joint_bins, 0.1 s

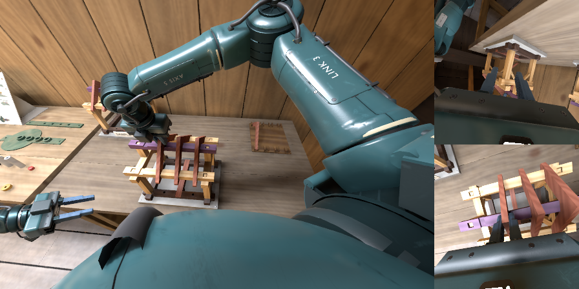R joints 108 8 -110 93 -89 79 114, 473 -6 276, 26 -16 -95, -50 -86 0, 11. L joints 56 63 -89 73 -22 68 63, 433 275 132, 0 -91 -41, 100 0 0, 38. Torso joints 473. Base. Head -25 48. Camera 100 -33 619, 61 -28 -74, -42 -91 0

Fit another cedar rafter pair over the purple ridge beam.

128 128 128 128 128 128 128 1 128 128 128 128 128 128 128 88 128 128 128 128 128 128
